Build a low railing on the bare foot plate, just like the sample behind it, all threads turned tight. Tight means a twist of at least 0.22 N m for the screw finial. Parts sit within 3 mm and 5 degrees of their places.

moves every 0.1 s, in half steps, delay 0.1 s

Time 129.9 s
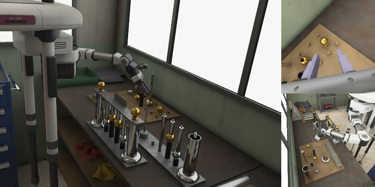C521 R526648643564577493489500401044e398605661

R483526592498514489500
R486522579499512492500
R489516559499508494500
R494508533501504496500
hold
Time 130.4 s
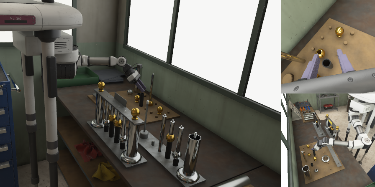C521 R522654664568571485478500402044e392617658

R500500502
hold
R500504500
R500526500
R500548502
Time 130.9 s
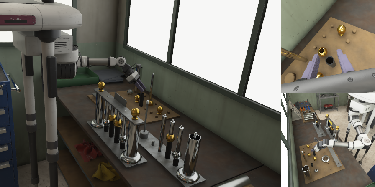C521 R522655667569571485478501403044e392617658

R500558502
R500554500
R500542500
R500530500
R500518500
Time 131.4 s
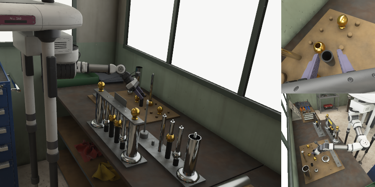C521 R522668667569571485478501403044e392624656

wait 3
R500498500500500500460
R500500500500500500460
R500500500500500500460
hold
hold
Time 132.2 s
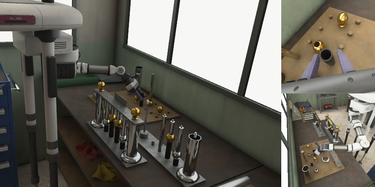C521 R522670667569571485478501403044e392625656

R500500500500500500469
hold
hold
R500488500
R500468500
R502442490500506500500
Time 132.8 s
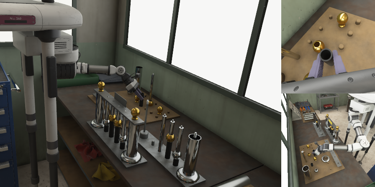C521 R522669667569571485478501403024e392625656

R503422472500514502500
R507420448501522504500
R510436423501526504500
R513452405501528504500
R514456401501528504500
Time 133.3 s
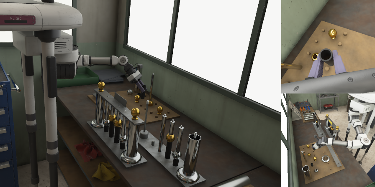C521 R523652657565573476464501407024e395615659

R514456399501528504500
R514458401503528505500
R514458401503528505500
R514458401503526505500
R514456401501526504500
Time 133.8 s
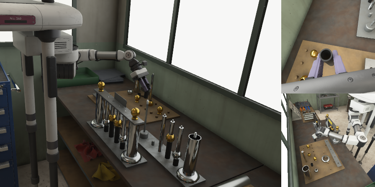C521 R527641630553576463442501419024e405607662

R512456403503528505500
R512456403504528503500
R514458403504528503500
R514458403504528503500
R514458403504528503500
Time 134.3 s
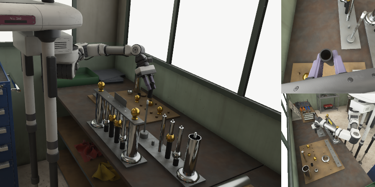C521 R530629604540579454423501436024e423598663

R514456403504528503500
R513456405504526503500
R513456405504526503500
R511458404504528503500
R512458403504528501500
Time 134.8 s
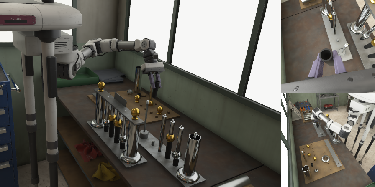C521 R534618578525582448410500457024e445589658

R513458405504528501500
R513458405504526501500
R514464403504526501500
R514480401506528501500
R514502399506528501500
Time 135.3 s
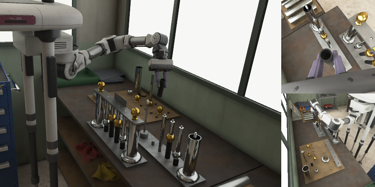C521 R537607552511584447402501481024e468580645

R513524407504526499500
R513544419504524499500
R510552437504522499500
R507548450502518500500
R503532470500510500500
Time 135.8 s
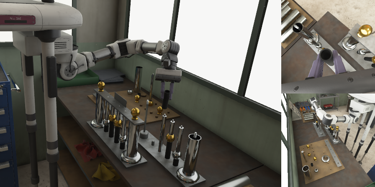C521 R540614529498587451400501505024e486582628

R500516488500504500500
hold
hold
hold
R503508519
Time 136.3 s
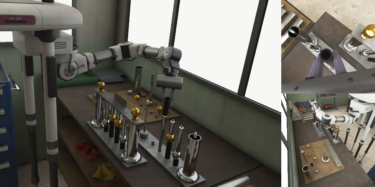C521 R541619525496587451400501510024e489584625

R504518533502500498500
R503522527
R500518510
R499510506
R500504512498500502500
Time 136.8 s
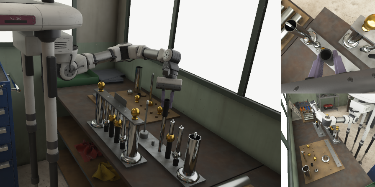C521 R541623530496588452400501510024e487586628

R501500514483500503500
R501500514471500503500
R501502514463500503500
R502502513465500504500
R502502509477500502500
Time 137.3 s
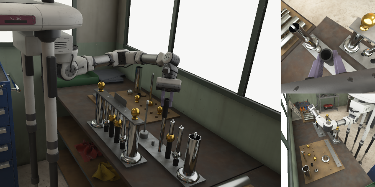C521 R542624534494575435400501510024e483597635

hold
hold
hold
R500542500
R500582500
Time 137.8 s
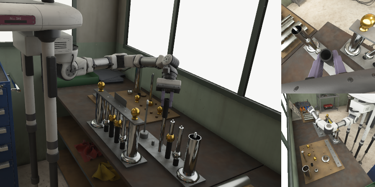C521 R542624534494571430400501510024e481603637

R500604500
R500604500
R498606500
R498604500
R500596500
